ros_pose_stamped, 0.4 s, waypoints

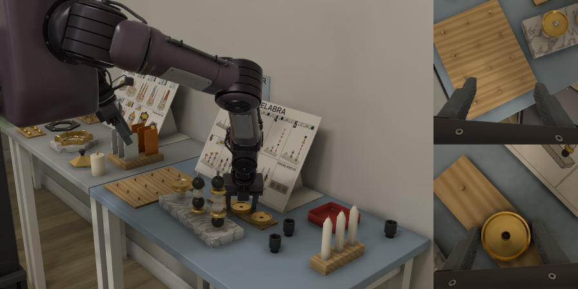R 583 -53 23, 29 36 -89, 78 -62 0, 64. L 392 247 197, 38 -23 -90, -51 -86 0, 70. Base. Camera -353 -1063 709, 60 72 -34, 77 -64 0
right_pose: {position: {x: 0.5825, y: -0.0533, z: 0.0233}, orientation: {x: -0.876, y: -0.421, z: -0.213, w: 0.102}}
right_gripper: {position: 0.0636}
left_pose: {position: {x: 0.3921, y: 0.2465, z: 0.1974}, orientation: {x: 0.939, y: -0.256, z: 0.220, w: 0.062}}
left_gripper: {position: 0.0701}
base: {forward: 0.0000, left: 0.0000, turn_left: 0.000}

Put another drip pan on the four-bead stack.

right_pose: {position: {x: 0.5827, y: -0.0530, z: 0.0227}, orientation: {x: -0.876, y: -0.421, z: -0.213, w: 0.102}}
right_gripper: {position: 0.0491}
left_pose: {position: {x: 0.3928, y: 0.2469, z: 0.1973}, orientation: {x: 0.939, y: -0.256, z: 0.220, w: 0.061}}
base: {forward: 0.0001, left: 0.0000, turn_left: 0.000}
